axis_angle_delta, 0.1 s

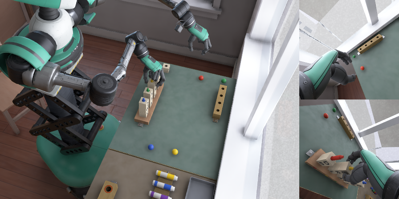R 437 103 118, 0 -37 -93, 100 1 0, 41, tips 16 18 124, 24 75 125, 6 75 125, -10 41 61, -22 40 55. L 598 303 192, 0 0 -100, -100 0 0, 42, tips 15 -18 124, 24 -75 126, 7 -75 126, -9 -40 66, -21 -39 59. Base. Camera 708 -805 1157, -19 60 -78, 95 31 1

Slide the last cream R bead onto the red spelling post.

right position: 0.1 -0.4 2.0; rotation: 0.94 0.34 0.00 0.5; gripper: 4.2; thumb: 0.0 0.0 0.0; index: 0.0 0.0 0.0; middle: 0.0 0.0 0.0; ring: 0.0 0.0 0.2; little: 0.1 -0.2 0.3
left position: -0.4 0.0 0.1; gripper: 4.4; thumb: 0.0 0.2 0.0; index: 0.0 -0.2 0.0; middle: 0.0 -0.2 0.0; ring: 0.0 0.0 0.0; little: 0.0 0.0 0.0
base: 0.0 0.0 0.0
